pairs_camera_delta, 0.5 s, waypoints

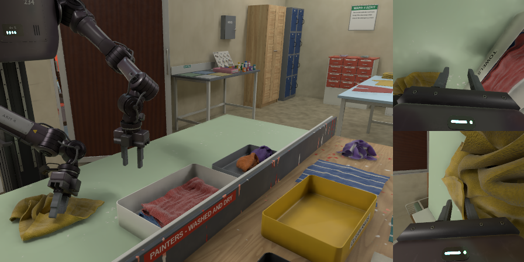R -424 255 908, -7 89 -45, 6 45 89, 31. L -222 111 1042, -3 95 32, 96 12 -27, 46. Base. Camera 562, 0 -95 -31

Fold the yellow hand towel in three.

R: position x=+0 y=+3 z=+6 rotation rx=-0.2 ry=+0.0 rz=-0.1 grip=-12 | L: position x=+0 y=+0 z=+0 | base forward=+0 left=+0 turn_left=+0.0
